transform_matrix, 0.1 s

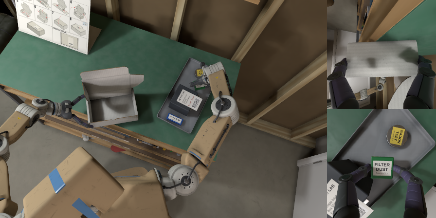R 490 -581 60, 28 -1 -96, -4 -100 0, 49, tips 0 -31 146, 0 34 146. L 486 2 42, -7 -84 -53, 100 -8 0, 126, tips 0 85 138, 0 -83 140. Base. Camera -7 -122 1230, 32 -18 -93, -28 -96 9
right matrix: 0.961 -0.039 0.275 0.490 -0.037 -0.999 -0.011 -0.581 0.275 0.000 -0.961 0.060; gripper: 0.049; thumb: 0.000 -0.031 0.146; index: 0.000 0.034 0.146
left matrix: 0.044 0.996 -0.072 0.486 0.532 -0.084 -0.842 0.002 -0.845 -0.001 -0.534 0.042; gripper: 0.126; thumb: 0.000 0.085 0.138; index: 0.000 -0.083 0.140
base: 0.000 0.000 0.000

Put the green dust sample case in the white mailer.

right matrix: 0.942 -0.012 0.334 0.489 -0.015 -1.000 0.005 -0.549 0.334 -0.010 -0.942 0.096; gripper: 0.034; thumb: 0.000 -0.008 0.139; index: 0.000 0.000 0.135
left matrix: 0.046 0.996 -0.070 0.486 0.533 -0.084 -0.842 0.002 -0.845 0.001 -0.535 0.042; thumb: 0.000 0.065 0.146; index: 0.000 -0.048 0.149
